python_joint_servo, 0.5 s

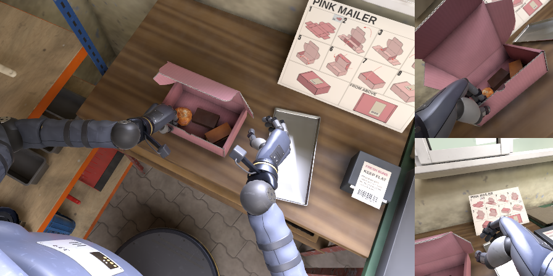R joints 18 42 -33 125 5 -58 98, 557 -154 213, 50 58 -64, 84 -50 21, 29, tips 15 25 125, 21 69 126, 4 69 125, -13 69 121, -27 71 109. L joints 39 38 -69 114 9 -71 66, 508 107 61, 13 -1 -99, -98 12 -13, 0, tips 16 -41 124, 20 -53 126, 4 -52 124, -12 -51 121, -27 -52 109. Torso joints 766. Base. Camera 219 -228 981, 31 22 -93, 46 -89 -6
right.servo_j([0.319, 0.738, -0.572, 2.187, 0.084, -1.004, 1.712])
right.gripper.move(0.029)
right.move_thumb(0.015, 0.025, 0.125)
right.move_index(0.021, 0.069, 0.126)
right.move_middle(0.004, 0.069, 0.125)
right.move_ring(-0.013, 0.069, 0.121)
right.move_little(-0.027, 0.071, 0.109)
left.servo_j([0.676, 0.671, -1.198, 1.985, 0.164, -1.246, 1.150])
left.gripper.move(0.000)
left.move_thumb(0.016, -0.041, 0.124)
left.move_index(0.020, -0.053, 0.126)
left.move_middle(0.004, -0.052, 0.124)
left.move_ring(-0.012, -0.051, 0.121)
left.move_little(-0.027, -0.052, 0.109)
torso.move(0.766)
base.move(0.000, 0.000, 0.000)

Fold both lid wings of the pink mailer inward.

right.servo_j([0.321, 0.739, -0.573, 2.186, 0.086, -1.003, 1.710])
right.move_thumb(0.015, 0.025, 0.124)
right.move_ring(-0.013, 0.070, 0.122)
left.servo_j([0.640, 0.584, -1.209, 2.011, 0.067, -1.408, 1.236])
left.move_thumb(0.019, -0.071, 0.107)
left.move_index(0.020, -0.032, 0.116)
left.move_middle(0.005, -0.045, 0.120)
left.move_ring(-0.011, -0.047, 0.119)
